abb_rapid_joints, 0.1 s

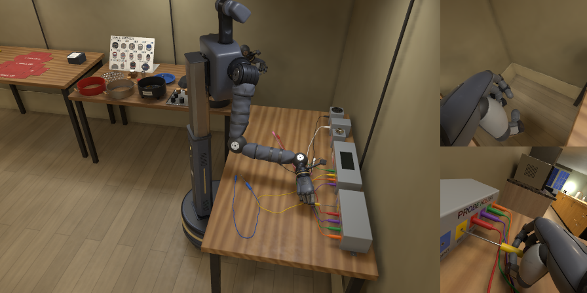R joints -17 17 40 92 -36 -69 100, 220 -709 882, 11 -48 -87, -49 -79 37, 2, tips 18 34 106, 18 57 108, 7 45 62, -10 43 56, -22 42 50. L joints -11 35 17 128 35 -78 42, 441 350 1024, 14 -31 -94, -91 -42 0, 12, tips 17 -27 107, 17 -66 108, 6 -44 74, -10 -40 66, -21 -39 60. Torso joints 831. Base. Camera -518 -1590 2032, 25 76 -60, 95 -32 -1
T_ROB_R: MoveAbsJ [-17.2,17.0,40.0,92.3,-36.2,-68.7,100.4], vmax, fine, tool0;
T_ROB_R: g_MoveTo 1.9;
T_ROB_R: Set_thumb [17.6,34.0,106.1];
T_ROB_R: Set_index [18.5,57.0,107.8];
T_ROB_R: Set_middle [6.6,44.7,62.1];
T_ROB_R: Set_ring [-10.2,43.1,55.7];
T_ROB_R: Set_little [-22.2,41.8,50.4];
T_ROB_L: MoveAbsJ [-11.2,35.3,17.0,128.4,35.1,-78.4,42.0], vmax, fine, tool0;
T_ROB_L: g_MoveTo 12.4;
T_ROB_L: Set_thumb [17.0,-27.4,106.6];
T_ROB_L: Set_index [17.3,-66.2,107.6];
T_ROB_L: Set_middle [6.1,-43.6,73.8];
T_ROB_L: Set_ring [-9.6,-40.2,65.8];
T_ROB_L: Set_little [-21.1,-38.7,59.7];
Set_torso [830.6];
Set_base [0.0,0.0,0.0];

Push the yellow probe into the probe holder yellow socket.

T_ROB_R: MoveAbsJ [-16.5,17.5,39.9,91.6,-36.2,-68.7,100.2], vmax, fine, tool0;
T_ROB_R: g_MoveTo 0.0;
T_ROB_R: Set_thumb [18.2,39.1,103.2];
T_ROB_R: Set_index [19.6,50.5,104.5];
T_ROB_R: Set_middle [6.6,44.8,62.0];
T_ROB_R: Set_ring [-10.7,42.6,56.2];
T_ROB_R: Set_little [-22.0,41.8,50.3];
T_ROB_L: MoveAbsJ [-11.0,35.3,16.8,128.3,35.0,-78.4,42.0], vmax, fine, tool0;
T_ROB_L: Set_index [17.3,-65.8,107.6];
T_ROB_L: Set_middle [6.5,-43.9,74.0];
T_ROB_L: Set_ring [-9.7,-40.2,65.8];
T_ROB_L: Set_little [-20.9,-38.7,59.7];
